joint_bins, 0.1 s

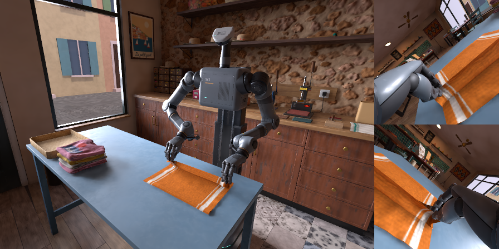R joints 5 46 -67 115 -43 -60 91, 437 -83 51, 40 2 -91, 91 8 41, 0, tips 14 42 124, 24 56 125, 6 55 126, -13 49 121. L joints -36 15 -16 124 -5 -26 12, 428 243 52, 40 -3 -91, -91 10 -40, 0, tips 15 -36 124, 24 -50 125, 6 -50 126, -13 -48 121. Torso joints 728. Base. Camera 1161 581 562, -75 -59 -30, -62 79 2

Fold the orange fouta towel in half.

134 130 132 138 143 122 118 1 128 128 128 128 128 128 128 128 128 128 128 128 136 133 129 136 133 110 131 0 128 128 128 128 128 128 128 128 128 128 128 128 128 128 128 128
